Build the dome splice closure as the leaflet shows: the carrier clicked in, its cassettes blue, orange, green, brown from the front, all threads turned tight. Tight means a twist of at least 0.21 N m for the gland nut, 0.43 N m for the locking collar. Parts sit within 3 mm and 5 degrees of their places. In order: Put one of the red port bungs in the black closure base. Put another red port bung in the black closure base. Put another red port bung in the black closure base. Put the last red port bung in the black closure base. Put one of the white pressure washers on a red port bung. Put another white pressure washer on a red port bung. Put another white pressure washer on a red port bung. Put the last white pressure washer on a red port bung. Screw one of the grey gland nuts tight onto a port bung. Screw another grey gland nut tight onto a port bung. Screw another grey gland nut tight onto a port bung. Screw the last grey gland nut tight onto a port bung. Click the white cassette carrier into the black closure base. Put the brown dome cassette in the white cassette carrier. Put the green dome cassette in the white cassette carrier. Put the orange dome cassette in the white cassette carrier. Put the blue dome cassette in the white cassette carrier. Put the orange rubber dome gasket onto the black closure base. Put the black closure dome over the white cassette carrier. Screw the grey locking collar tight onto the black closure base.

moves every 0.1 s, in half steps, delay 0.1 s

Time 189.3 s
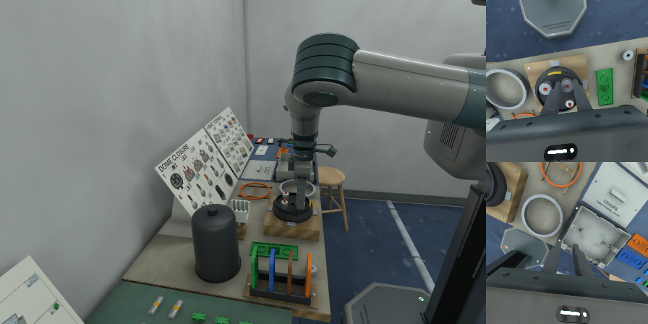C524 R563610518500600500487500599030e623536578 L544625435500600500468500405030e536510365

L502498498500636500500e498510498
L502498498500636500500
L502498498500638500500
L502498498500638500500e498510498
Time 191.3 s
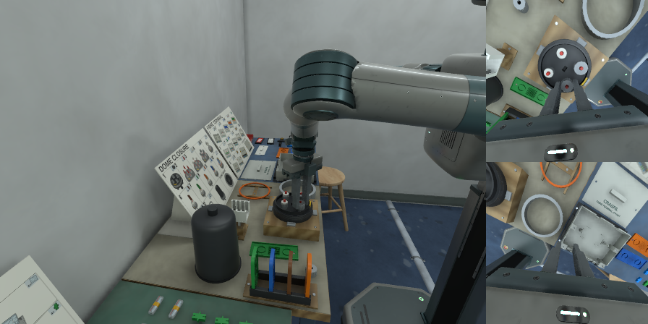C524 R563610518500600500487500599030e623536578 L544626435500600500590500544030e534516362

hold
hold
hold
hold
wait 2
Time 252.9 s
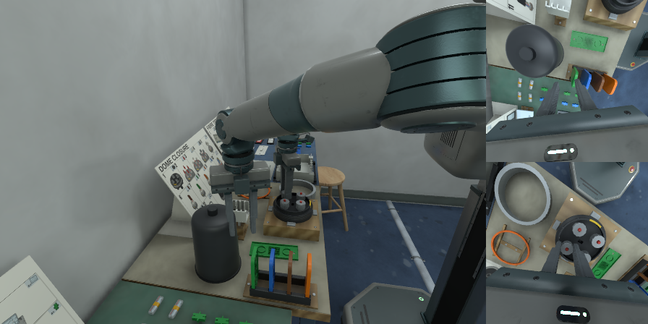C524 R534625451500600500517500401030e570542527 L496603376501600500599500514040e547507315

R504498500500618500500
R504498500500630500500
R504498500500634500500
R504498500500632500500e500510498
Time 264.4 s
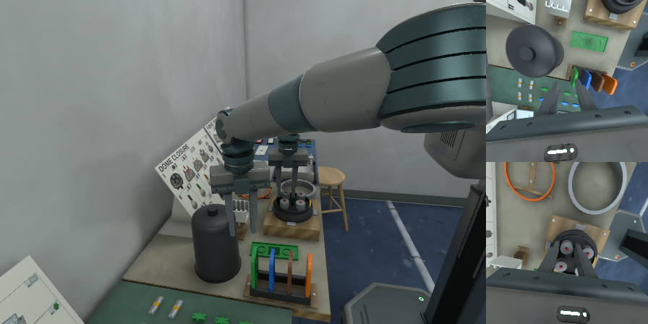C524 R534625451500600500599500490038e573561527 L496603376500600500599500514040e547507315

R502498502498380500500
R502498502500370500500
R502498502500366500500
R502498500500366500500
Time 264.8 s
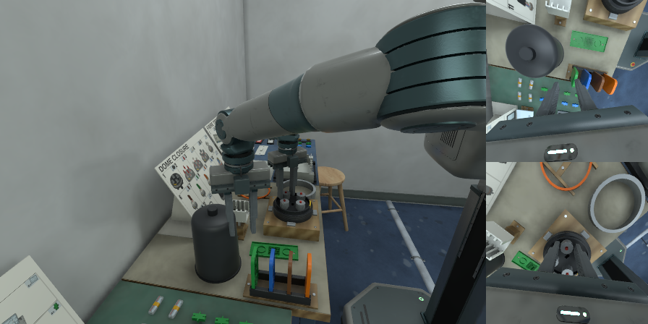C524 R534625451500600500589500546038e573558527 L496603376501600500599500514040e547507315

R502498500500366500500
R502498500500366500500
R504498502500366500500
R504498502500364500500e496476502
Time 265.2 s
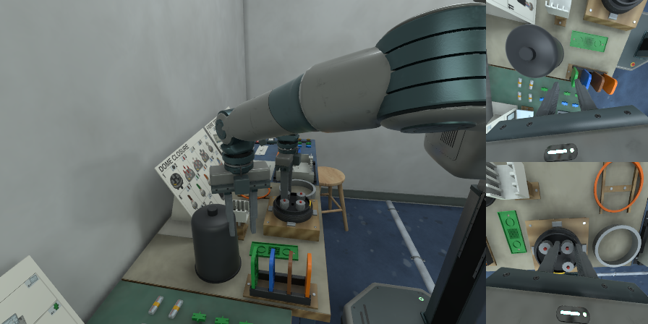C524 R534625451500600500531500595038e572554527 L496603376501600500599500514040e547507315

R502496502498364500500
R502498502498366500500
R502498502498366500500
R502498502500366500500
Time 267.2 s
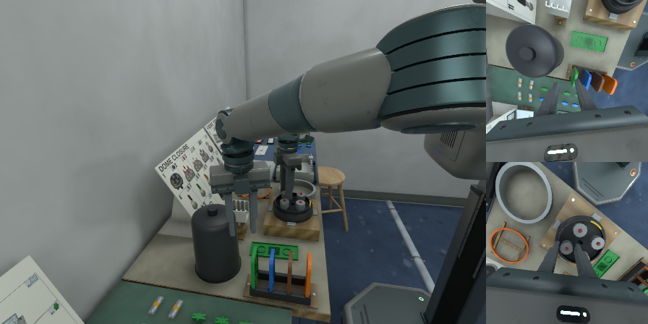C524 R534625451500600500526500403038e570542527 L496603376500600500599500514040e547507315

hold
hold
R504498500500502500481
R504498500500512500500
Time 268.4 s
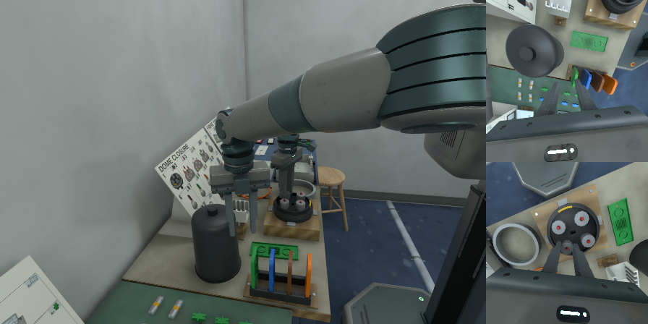C524 R534625451500600501426501432029e570544527 L496603376501600500599500514040e547507315

R504500500500636500500
R504500500500636500500
R504500500500638502500
R504500500500638502500
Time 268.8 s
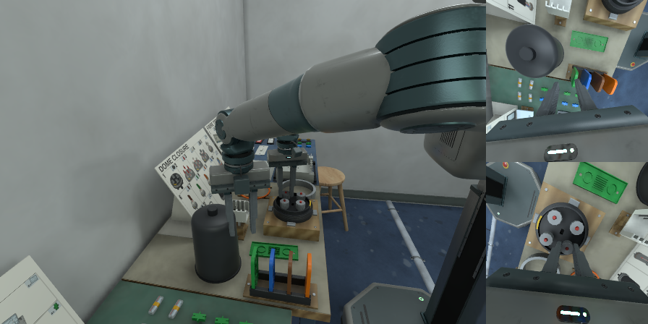C524 R534625451501600500400501505029e570547527 L496603376501600500599500514040e547507315

R504500500500638502500
R504500500500636500500e502512500
R506500500500636500500
R506500500500638500500
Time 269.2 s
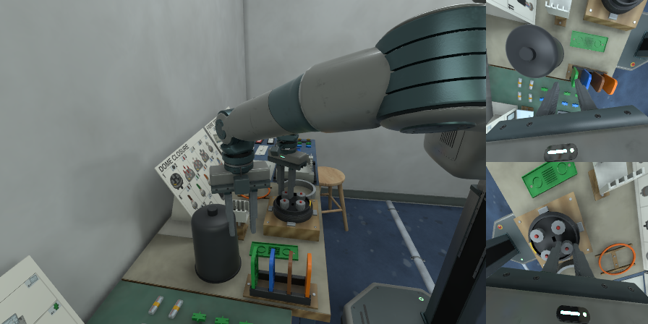C524 R534625451501600500434500575029e571549527 L496603376501600500599500514040e547507315

R506500500500638500500
R506500500500638500500
R506500500500636500500
R506500500500636500500
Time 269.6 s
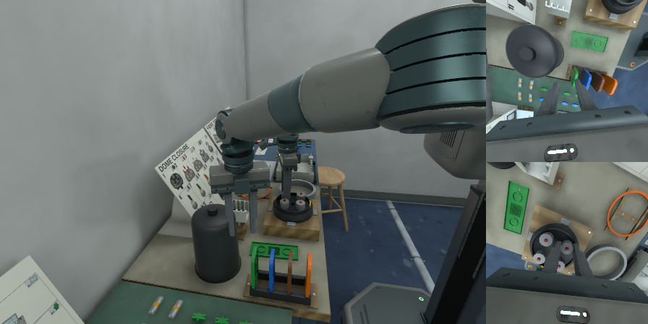C524 R534625451500600500507500600029e571552528 L496603376501600500599500514040e547507315

R506500500500636500500
R506500500500638500500
R506500500500638500500
R506500500500630500500
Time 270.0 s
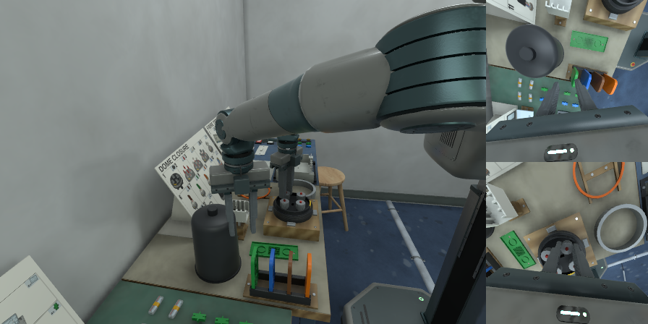C524 R534625451500600500576500565029e572556528 L496603376501600500599500514040e548507315

R504500498500594500500
hold
hold
R504498500
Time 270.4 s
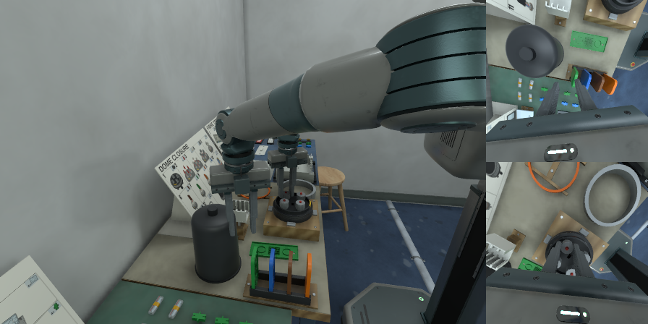C524 R534625451500600500598500521030e573559527 L496603376500600500599500514040e547507315

hold
hold
R504498500498502500510
hold
hold
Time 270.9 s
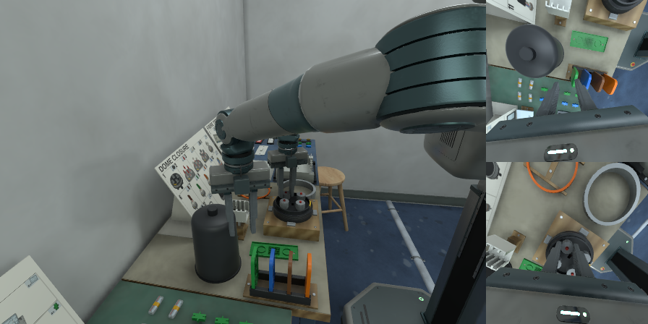C524 R534625451500600500598500520035e573559527 L496603376501600500599499514040e547507315

R502498502500502500500
hold
hold
hold
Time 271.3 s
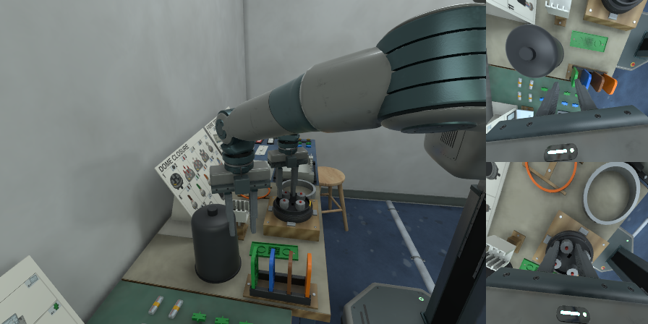C524 R534625451500600500598500519039e573559527 L496603376500600500599500514040e547507315

R502476504 L504488502500516502500
R501452510 L504480504500536502500
R499428534 L503470510500562500500
R499420562e514448547 L503466516500580500540
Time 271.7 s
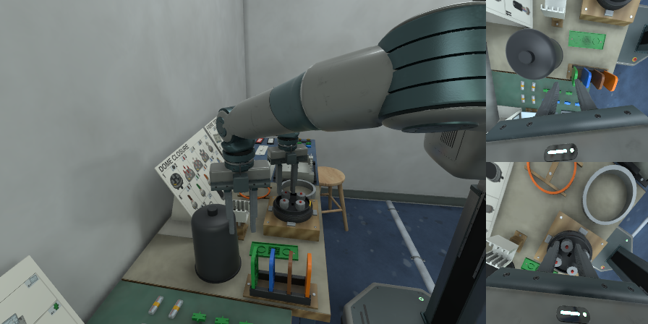C524 R534621452500600500598500519039e573558528 L496602376500600500600500503040e548506315

R495426592 L502466526500590500540
R494440610 L499468534500594500540
R493456622 L499474540500594500511
R492466626 L499478542500594500500
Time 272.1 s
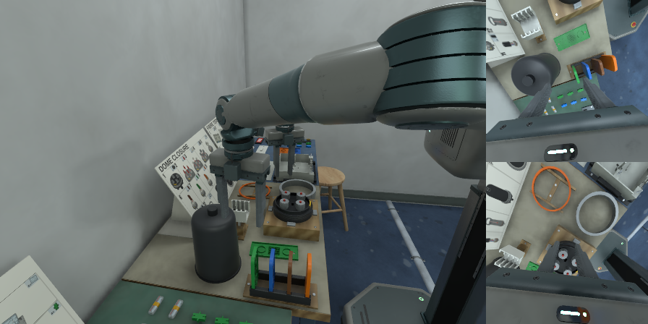C524 R533609469500600500598501519039e579548541 L495596381500600500585500447084e547506317

R492474628 L499484542500594500500e483504535
R492478626 L501488544500596500500e483504537
R492484628 L498492546500596500500
R490490628 L498494546500596500500
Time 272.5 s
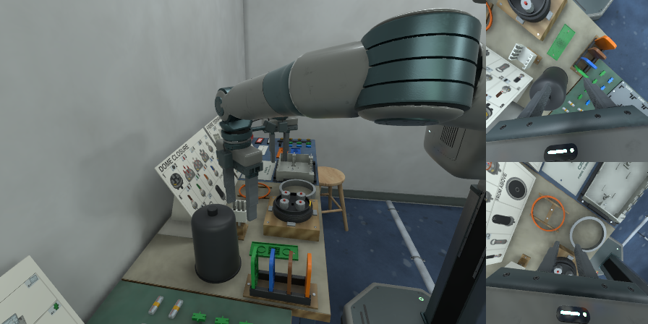C524 R531605488500600499598500519039e586546550 L495594387500600500551500414084e545507321

R490496628 L499498544500596500500
R490502626 L499500544500594502500
R493508618 L499502544502594502500
R494516602 L499502544502594500500
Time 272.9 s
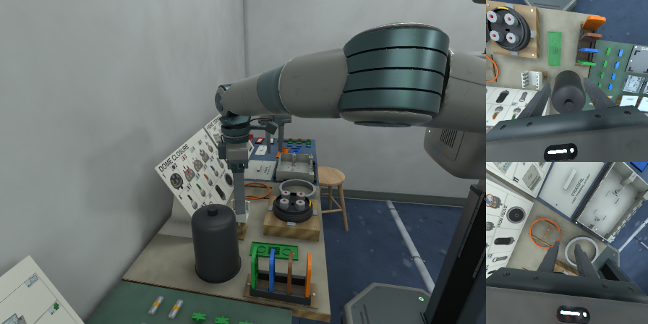C524 R529605509500600499598500519039e596545560 L494594395500600500497500400084e542509326

R496522576 L499504544500596500500e483516541
R498524550 L499506544500596500500e483514545
R500516526 L499508544500596500500
L499508542500594500500
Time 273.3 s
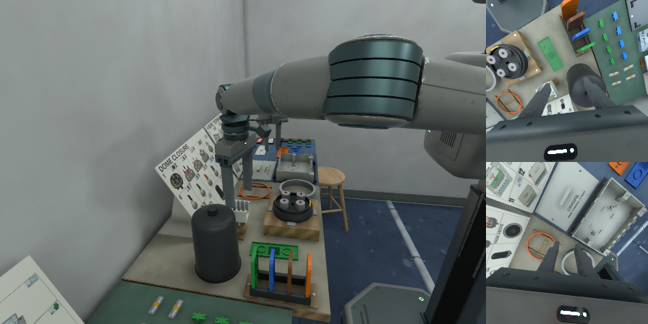C524 R528609522500600499598500519039e602546565 L493595404500600500439500421084e539511333

R502500502 L499510542500594500500
L499510540502594500500
L499512540502596500500
R502498498 L499514540502596500500
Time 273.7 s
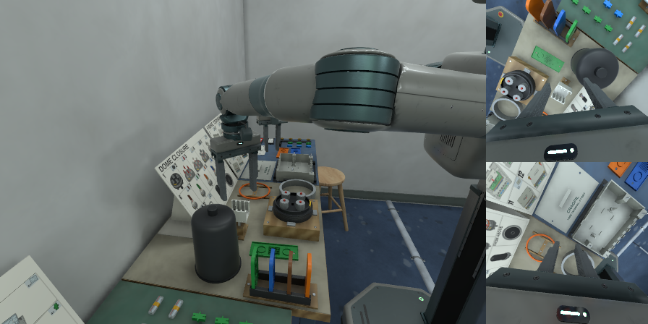C524 R528610523500600500598500519039e603546565 L493597410501600500409500458084e537514338

L499516540500596502500e489520541
L499516540500594502500e488518545
L499518540500594502500
L499518538500594500500
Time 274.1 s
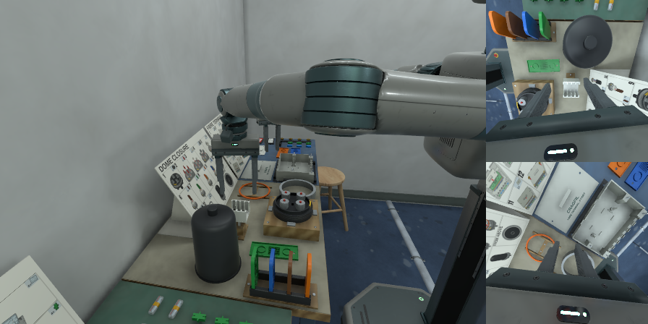C524 R528610523500600500598500519039e603546565 L492600418500600500402500519084e535518345

L499520538500596500500
L499522536500596500500
L499526534500596500500
L500526532500596500500
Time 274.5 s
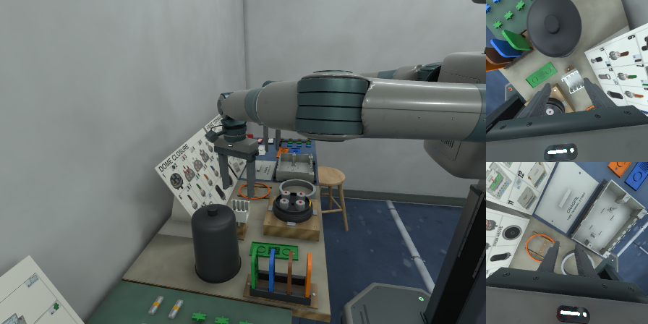C524 R528610523500600500598500519039e602546565 L492604424500600500422500563084e534521350

L500530530500594500500
L500532528502594500500
L500536522502594500500e496528532
L501538518502594500500
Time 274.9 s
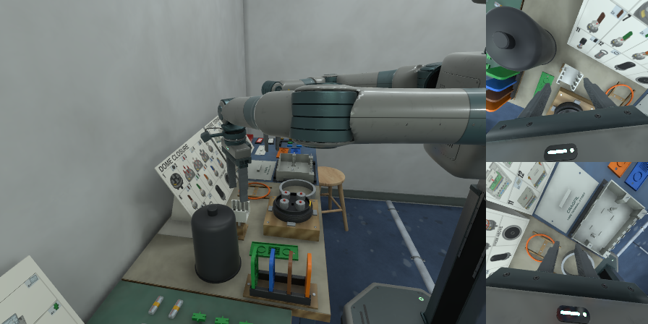C524 R528610523500600500598500519039e602546565 L491610429501600500473500596084e533527356

L501536512500588502500
L502532506500576502500
L502526500500550502500
L500518498
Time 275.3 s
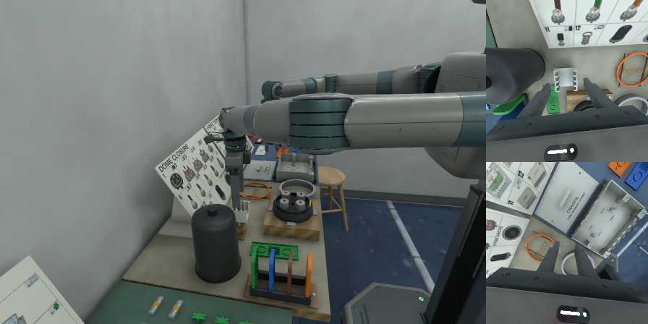C524 R528610523500600500598500519039e602546565 L491616431500600500518500598084e533531359

L502510498
L502504498
hold
hold
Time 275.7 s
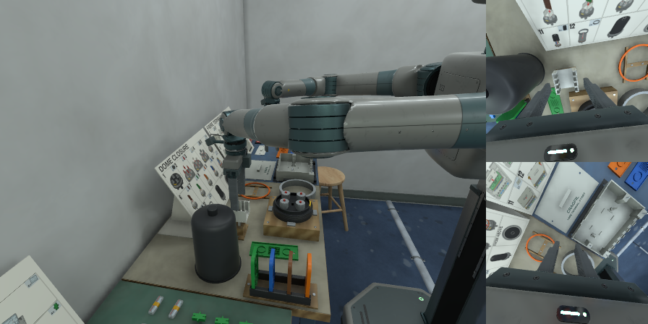C524 R528610523500600500598500519039e603546565 L491617431500600500522500598084e533532359

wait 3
R500498494 L500498494
hold
hold
R502496496
hold
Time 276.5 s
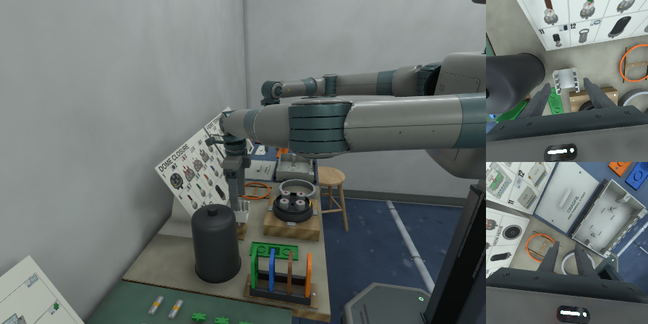C524 R528610522500600500598500519039e602546565 L491617431500600500521500598084e533532358

hold
hold
L504514496
L504530496
L504540496
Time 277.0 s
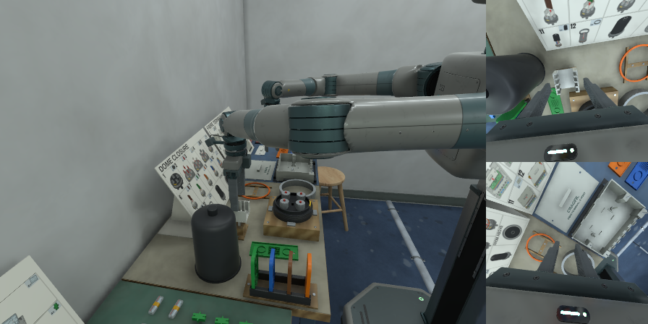C524 R528609522500600500598500519039e602546565 L491618431500600500521500598084e533532358

L502536496
L502526498
R502498498 L502518498
L502510498
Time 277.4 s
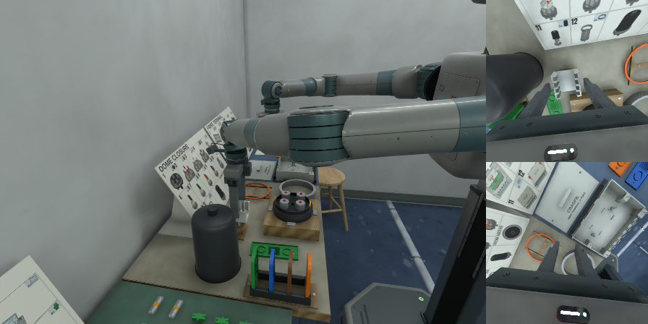C524 R528609522500600500598500519039e602546565 L491625430500600500521500598084e533536359

hold
hold
hold
L502498498500500500469
hold
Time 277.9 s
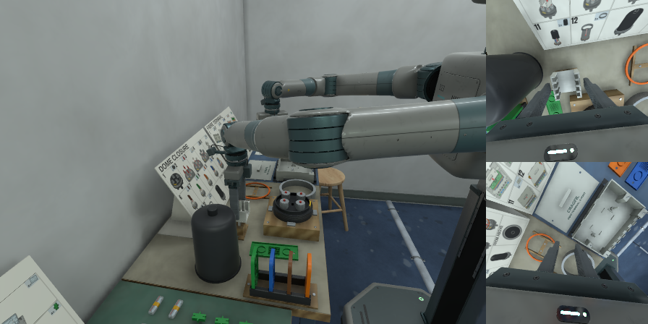C524 R528609522500600500598500519039e602546565 L491626430500600500521500598084e533537359

hold
hold
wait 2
L502474498
L502448498
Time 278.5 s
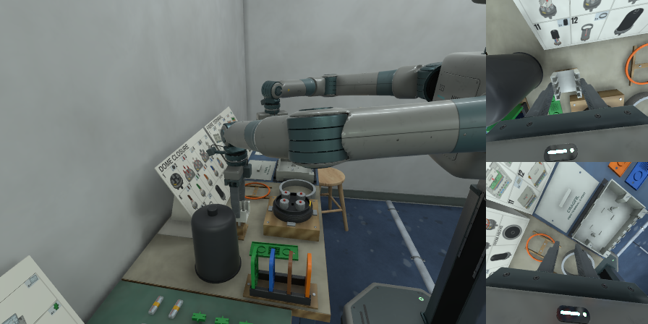C524 R528610522500600500598500519039e602546565 L491625430500600500521500598065e533537359

L502410498
L502386498
L502370498
L508368499
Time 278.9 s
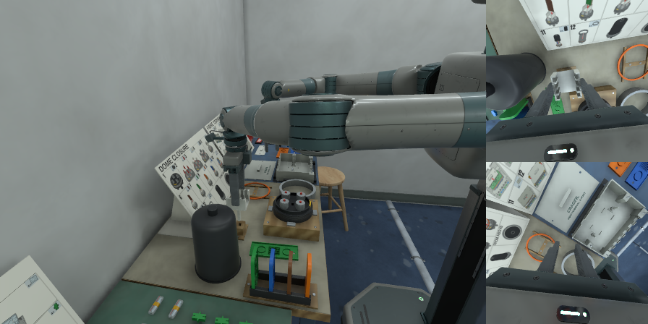C524 R528609522500600500598500519039e602546565 L491609430500600500521500598065e533527357

L540390507e506436494
L575416518500502498500e507446492
L608450526e507458490
L622472529
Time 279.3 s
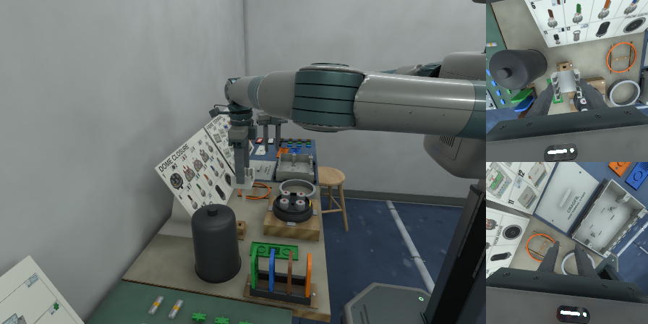C524 R528609522500600500598500519039e602546565 L498594432500600500522500598065e534519355

L630490530
L630498532
L632510532500502498500
L628518532
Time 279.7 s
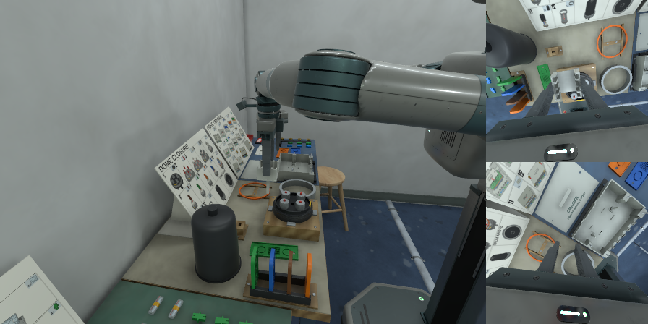C524 R528609522500600500598500519039e602546565 L519592438500600500522500598065e535514355

L612534527
L589546521e496518528
L553552512
L526548504
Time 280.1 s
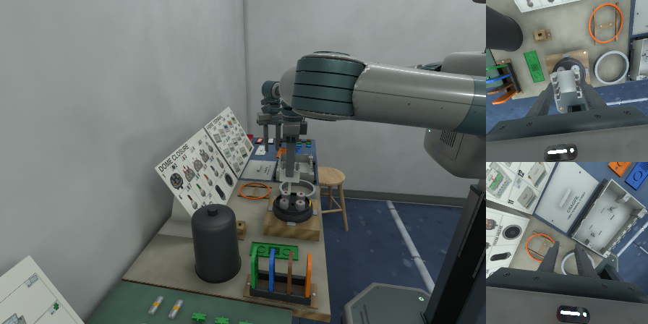C524 R528609522500600500598500519039e602546565 L537598442500600500523501597065e534515359

L508532499
hold
hold
L504498498
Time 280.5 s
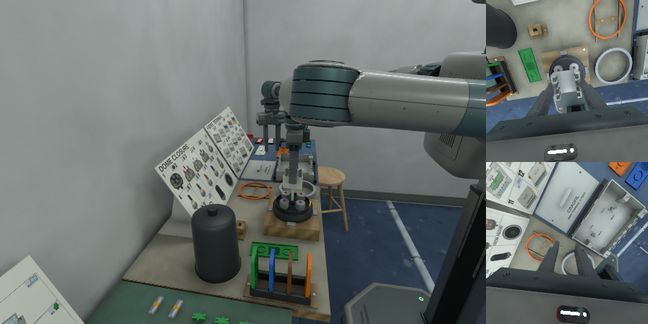C524 R528610522500600500598500519039e602546565 L538603443500600500523500597065e534518360

hold
hold
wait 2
L502500498
L504502500
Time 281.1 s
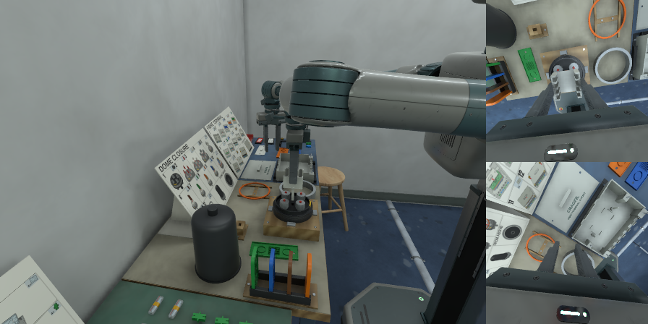C524 R528610522500600500598500519039e602546565 L539603443500600500523500597065e534518360

L504506500
L502510500
L502512498
L502512496
